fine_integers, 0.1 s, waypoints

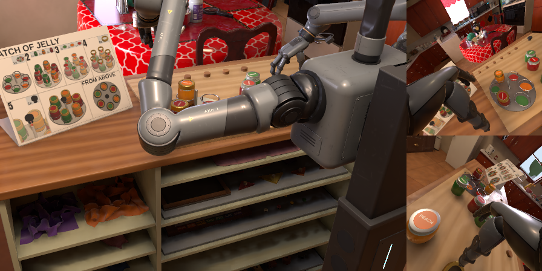R 568 -216 106, 1 -1 -100, 20 98 -1, 94, tips 17 -9 123, 29 101 124, 6 102 125, -13 41 66. L 500 341 318, -3 -18 -98, -98 17 -1, 95, tips 16 9 123, 29 -102 125, 6 -102 124, -13 -40 67. Base. Camera -694 875 870, 73 -42 -54, -48 -88 4
56791,-21580,10644,3070,31146,-208,9363,1661,-859,12318,2860,10143,12443,560,10165,12471,-1314,4062,6649,49965,34089,31817,19279,-22977,1852,9473,1645,903,12282,2864,-10194,12481,560,-10248,12447,-1309,-4009,6654,0,0,0

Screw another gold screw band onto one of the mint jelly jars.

57900,-29285,6386,-9026,29988,-177,9358,1668,-877,12350,2902,10134,12447,560,10183,12470,-1334,4060,6659,50147,33932,31740,19277,-22976,1831,9434,1656,912,12280,2830,-10064,12488,560,-10301,12455,-1324,-4039,6565,2,-1,0
